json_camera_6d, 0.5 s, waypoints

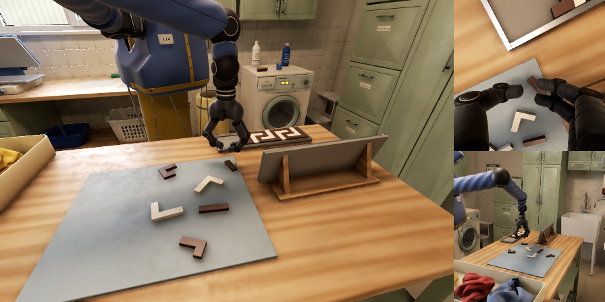R -2 -9 716, 1 86 51, 96 14 -25, 19, tips 0 -22 158, 15 20 160, -15 20 160. Camera 430, -1 -86 -52
{"arm": {"position": [-0.002, -0.009, 0.716], "rotation": [0.287, -0.494, 0.821, 0.958, 0.141, -0.250], "gripper": 0.019, "thumb": [0.000, -0.022, 0.158], "index": [0.015, 0.020, 0.160], "middle": [-0.015, 0.020, 0.160]}}

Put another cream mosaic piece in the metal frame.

{"arm": {"position": [-0.110, 0.078, 0.578], "rotation": [0.770, -0.332, 0.546, 0.638, 0.394, -0.661], "gripper": 0.020, "thumb": [0.000, -0.022, 0.158], "index": [0.015, 0.020, 0.160], "middle": [-0.015, 0.020, 0.160]}}
